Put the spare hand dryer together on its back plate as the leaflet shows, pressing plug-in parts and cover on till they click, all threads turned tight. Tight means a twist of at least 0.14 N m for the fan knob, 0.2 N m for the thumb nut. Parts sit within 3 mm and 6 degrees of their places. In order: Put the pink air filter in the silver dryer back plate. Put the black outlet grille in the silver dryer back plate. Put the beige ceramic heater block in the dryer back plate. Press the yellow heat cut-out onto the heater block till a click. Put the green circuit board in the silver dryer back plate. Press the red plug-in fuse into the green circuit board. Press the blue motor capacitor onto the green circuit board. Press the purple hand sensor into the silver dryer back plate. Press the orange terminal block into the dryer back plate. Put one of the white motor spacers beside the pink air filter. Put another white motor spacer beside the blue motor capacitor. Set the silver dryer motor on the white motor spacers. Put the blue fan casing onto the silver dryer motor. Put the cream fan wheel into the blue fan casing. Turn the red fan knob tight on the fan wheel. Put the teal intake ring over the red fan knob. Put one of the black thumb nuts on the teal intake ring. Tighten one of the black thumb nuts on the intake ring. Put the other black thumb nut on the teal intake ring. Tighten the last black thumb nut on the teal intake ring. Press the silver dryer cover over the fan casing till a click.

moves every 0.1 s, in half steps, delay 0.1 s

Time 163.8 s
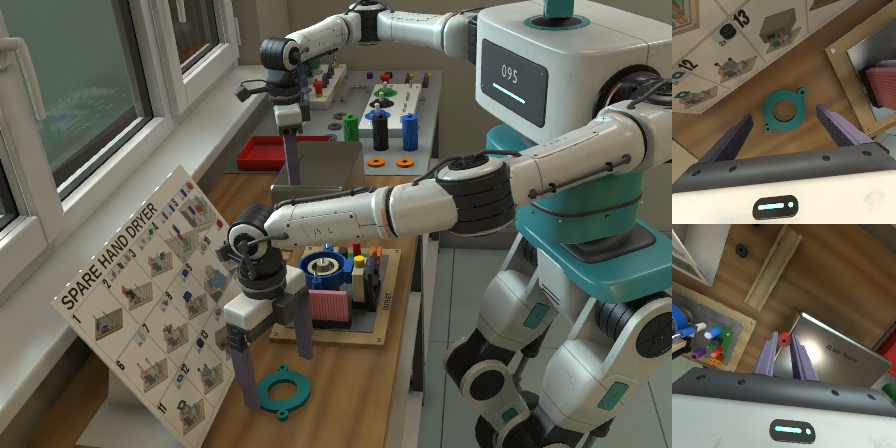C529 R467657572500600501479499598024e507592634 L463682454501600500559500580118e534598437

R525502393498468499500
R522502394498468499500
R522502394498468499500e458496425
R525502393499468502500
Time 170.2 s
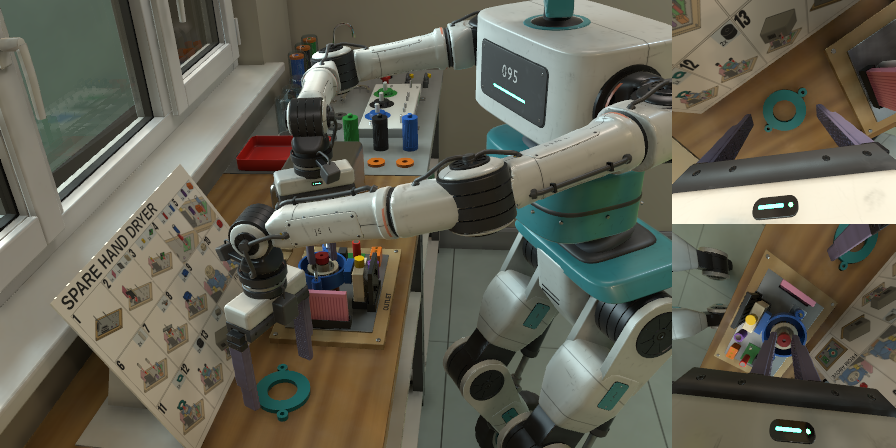C529 R480665511500600500403500476034e491602586 L463682454500600500559500581118e534598437

R500500500500496500500 L500500500
R500500500500476500500
R499500497500450500500
R499500497500424500500
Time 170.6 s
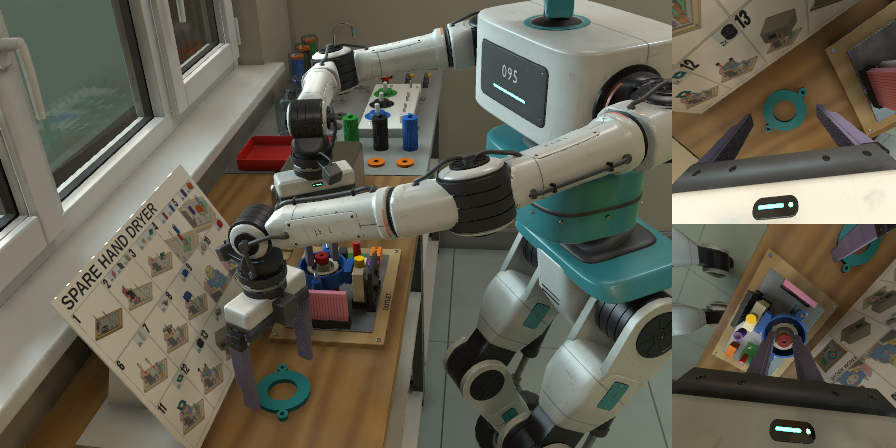C529 R480665511500600500407500464034e491601585 L463682454500600500559500581118e534598437

R500500500500406500500
R500500500500400500500
R500500500500398500500
R500500500500398500500
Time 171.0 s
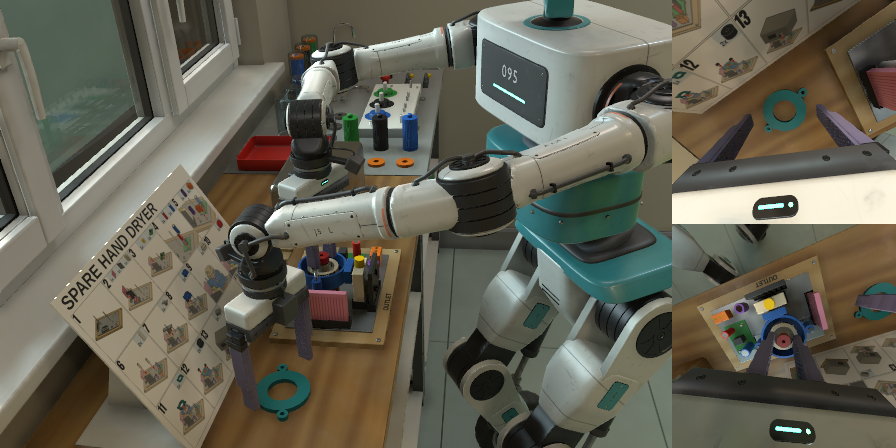C529 R480665511500600500452500412034e491600585 L463682454500600500559500581118e534598437

R500500500500398500500
R500500500500398500500
R500500500500398500500
R500500500498398499500
